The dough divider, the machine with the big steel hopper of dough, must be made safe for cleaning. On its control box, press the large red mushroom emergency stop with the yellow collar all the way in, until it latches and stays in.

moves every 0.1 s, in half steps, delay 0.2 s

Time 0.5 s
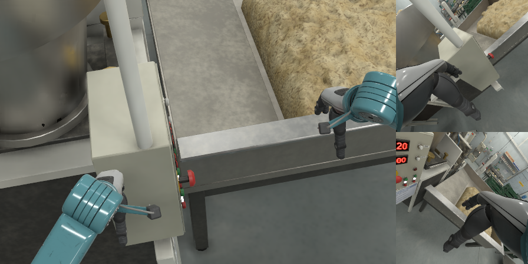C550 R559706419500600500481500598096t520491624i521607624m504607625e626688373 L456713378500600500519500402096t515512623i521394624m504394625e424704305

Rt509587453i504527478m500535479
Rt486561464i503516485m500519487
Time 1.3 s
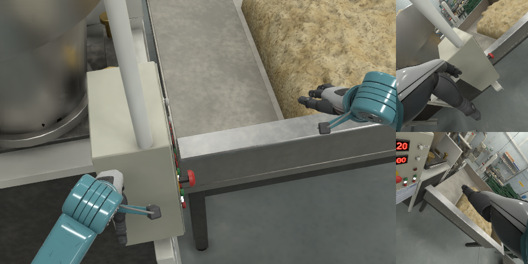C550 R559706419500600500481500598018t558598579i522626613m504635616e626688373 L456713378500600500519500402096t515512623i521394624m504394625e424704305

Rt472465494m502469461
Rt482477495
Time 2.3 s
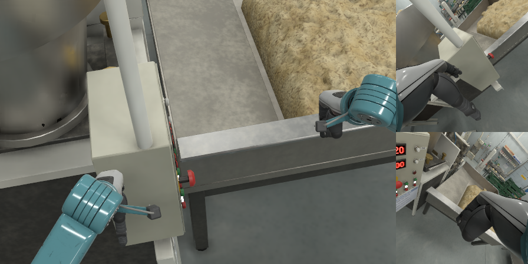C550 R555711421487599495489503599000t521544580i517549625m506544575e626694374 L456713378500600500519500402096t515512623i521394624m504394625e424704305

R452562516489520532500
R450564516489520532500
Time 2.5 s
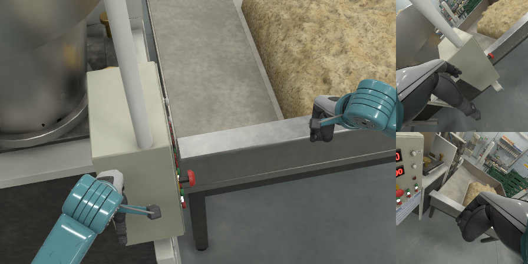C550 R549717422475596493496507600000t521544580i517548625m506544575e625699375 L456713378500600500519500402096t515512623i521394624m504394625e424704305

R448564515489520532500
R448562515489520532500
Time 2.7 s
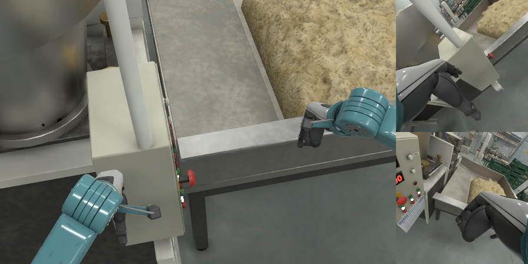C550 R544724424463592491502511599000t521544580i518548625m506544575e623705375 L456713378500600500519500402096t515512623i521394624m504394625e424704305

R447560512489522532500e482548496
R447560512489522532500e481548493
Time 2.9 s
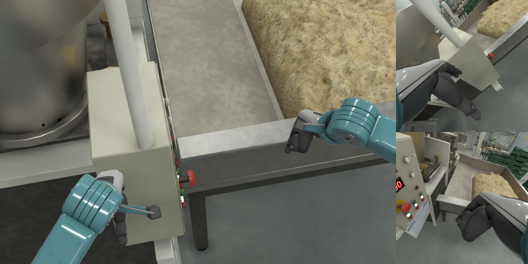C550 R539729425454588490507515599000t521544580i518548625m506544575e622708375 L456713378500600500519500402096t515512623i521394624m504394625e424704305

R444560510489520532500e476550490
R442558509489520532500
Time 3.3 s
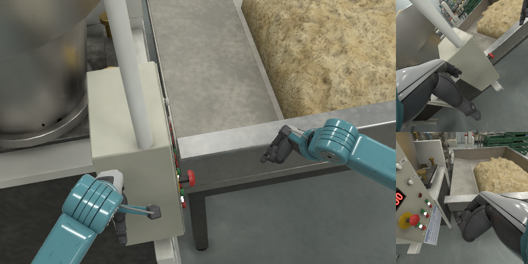C550 R525743428431572492518528594000t521544580i518548625m506544575e615721373 L456712378500600500519500402096t515512623i521394624m504394625e424704305

R436546504490522533500
R437540500489522532500
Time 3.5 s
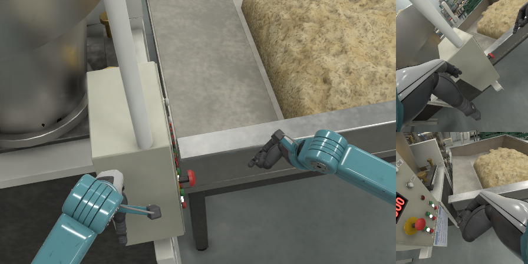C550 R518748429422563494521534592000t521544580i518548625m506544575e610727371 L456713378500600500519500402096t515512623i521394624m504394625e424704305

R444530497489520532500
R449524495489520532500
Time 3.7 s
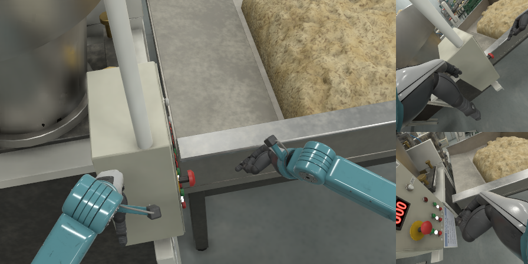C550 R511752430415552499524541588000t521544580i518548625m506544575e605732369 L456713378500600500519500402096t515512623i521394624m504394625e424704305

R460514496490518529500
R470508494492514521500
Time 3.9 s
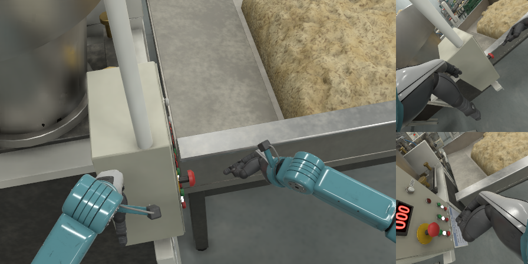C550 R506754430411545502524546585000t521544580i518548625m506544575e603734368 L456713378500600500519500402096t515512623i521394624m504394625e424704305

R482504496496510513500
R492502498
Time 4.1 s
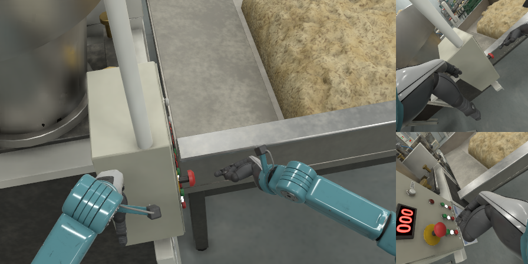C550 R500756430406533507525553581000t521544580i518548625m506544575e598738365 L456713378500600500519500402096t515512623i521394624m504394625e424704305

hold
hold
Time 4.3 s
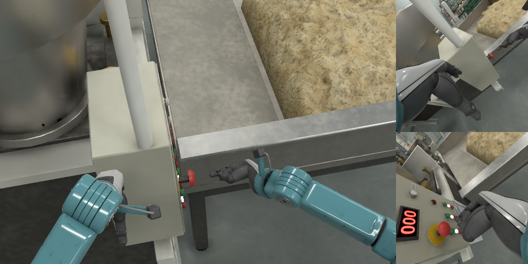C550 R499756429405530509525555580000t521544580i518548625m506544575e598739364 L456713378500600500519500402096t515512623i521394624m504394625e424704305

R485502499e489490504
R471504499
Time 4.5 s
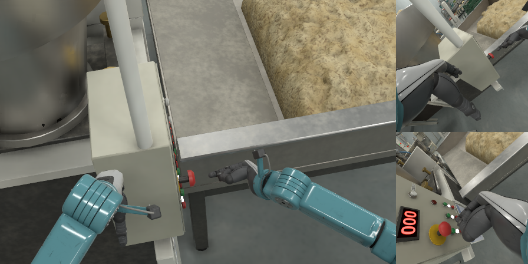C550 R499756429405529510525555580000t521544580i518548625m506544575e597739364 L456713378500600500519500402096t515512623i521394624m504394625e424704305

R463502498
R466500497e470484498
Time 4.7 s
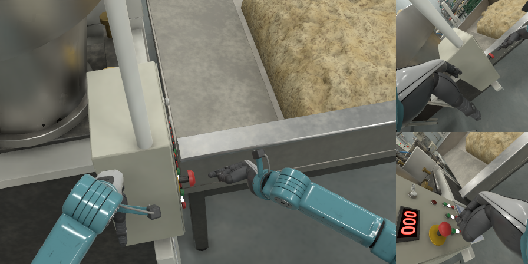C550 R497756429405529510525555580000t521544580i518548625m506544575e595738364 L456713378500600500519500402096t515512623i521394624m504394625e424704305

R473500496e477482502
R479502497e483484503
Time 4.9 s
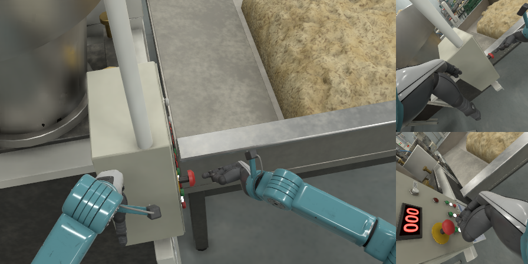C550 R494757429405529510525555580000t521544580i518548625m506544575e593737364 L456713378500600500519500402096t515512623i521394624m504394625e424704305

R482500496e487486503
R482500496e487488503
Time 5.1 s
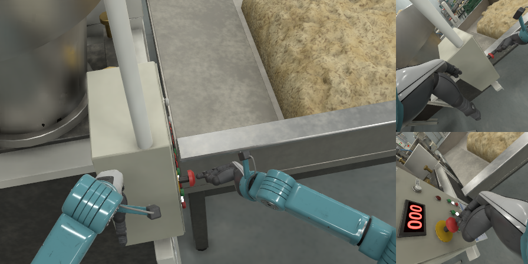C550 R491757429405529510525555580000t521544580i518548625m506544575e590735364 L456712378500600500519500402096t515512623i521394624m504394625e424704305

R482500496e488488501
R488500497i499500500e493490501
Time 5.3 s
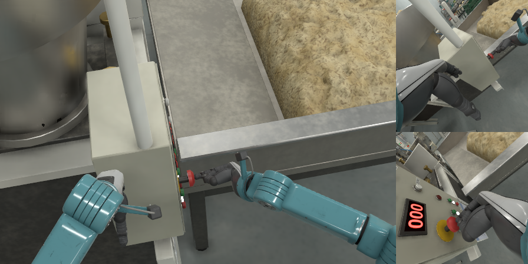C550 R489757429405529510525555580000t521544580i518548625m506544575e589733365 L456712378500600500519500402096t515512623i521394624m504394625e424704305

R493498496
hold
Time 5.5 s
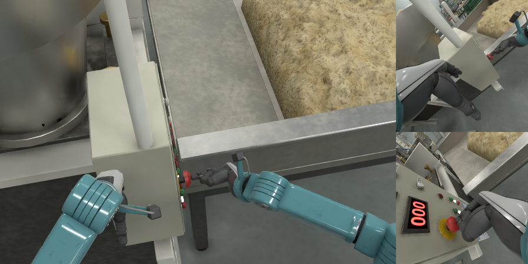C550 R488757428405529510525555580000t521544580i518548624m506544575e588732365 L456712378500600500519500402096t515512623i521394624m504394625e424704305

hold
R514500503e521498508
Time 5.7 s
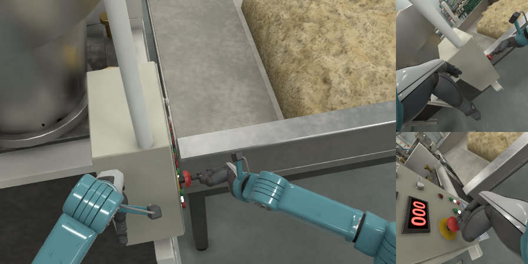C550 R488757428405529510525555580000t521544580i517548625m506544575e588732365 L456712378500600500519500402096t515512623i521394624m504394625e424704305

R538500505e544502515
R569500514e570508516
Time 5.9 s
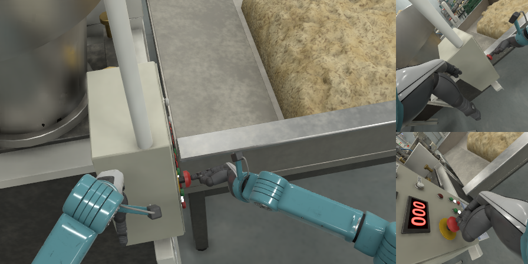C550 R488757428405529510525555580000t521544580i517548625m506544575e589732366 L456712378500600500519500402096t515512623i521394624m504394625e424704305

R590500517e587512514
R594500517e589510510
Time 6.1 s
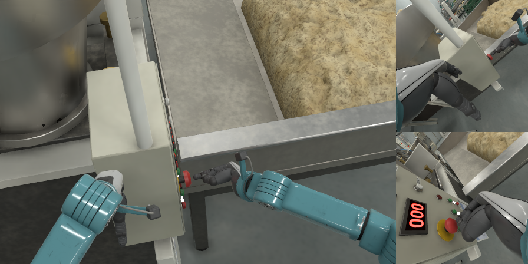C550 R493757429405529510525555580000t521544580i517548625m506544575e596732367 L455713378500600500519500402096t515512623i521394624m504394625e424704305

R586502515e580506506
R567500513e562502501
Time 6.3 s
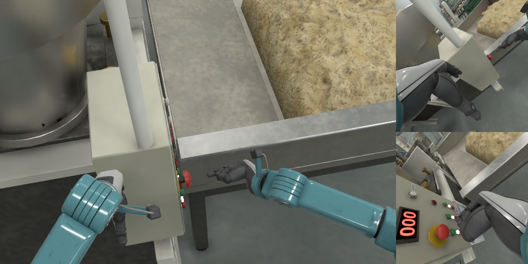C550 R500757431405529510525555580000t521544580i517548625m506544575e601733368 L456712378500600500519500402096t515512623i521394624m504394625e424704305

R547500510e542498501
R524500505e522498500
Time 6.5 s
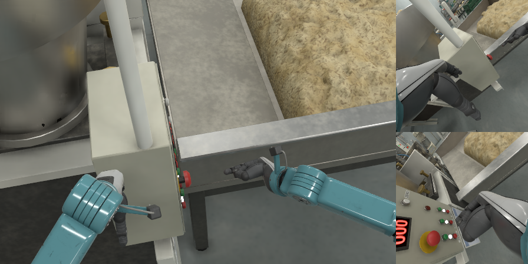C550 R512757433405529510525555580000t521544580i517548625m506544575e613734368 L456713378500600500519500402096t515512623i521394624m504394625e424704305

hold
hold
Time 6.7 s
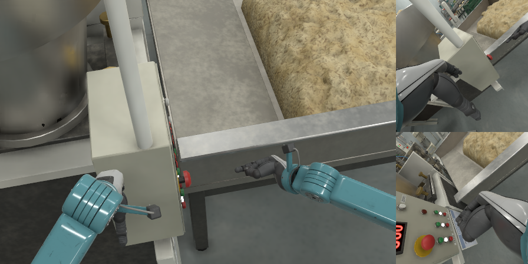C550 R516757433405529510525555580000t521544580i517548625m506544575e616734368 L456712378500600500519500402096t515512623i521394624m504394625e424704305

hold
hold
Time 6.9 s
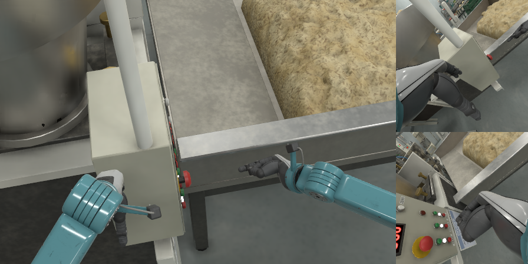C550 R516757433405529510525555580000t521544580i517548625m506544575e616734368 L456713378500600500519500402096t515512623i521394624m504394625e424704305

hold
hold
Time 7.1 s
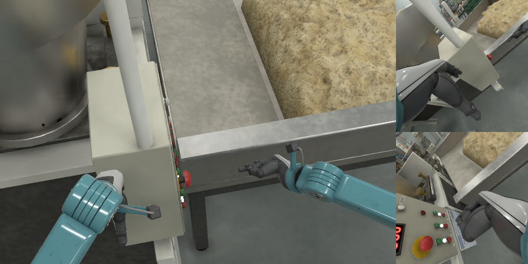C550 R516757433405529510525555580000t521544580i517548625m506544575e616734368 L456713378500600500519500402096t515512623i521394624m504394625e424704305

hold
hold
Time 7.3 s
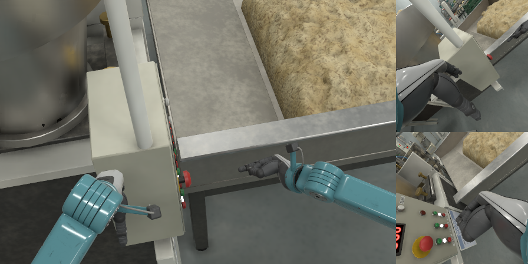C550 R516757433405529510525555580000t521544580i517548625m506544575e616734368 L456713378500600500519500402096t515512623i521394624m504394625e424704305

hold
hold
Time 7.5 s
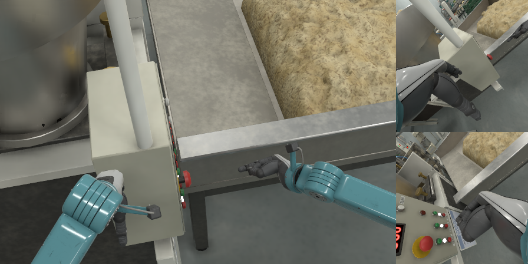C550 R516757433405529510525555580000t521544580i517548625m506544575e616734368 L456713378500600500519500402096t515512623i521394624m504394625e424704305

done
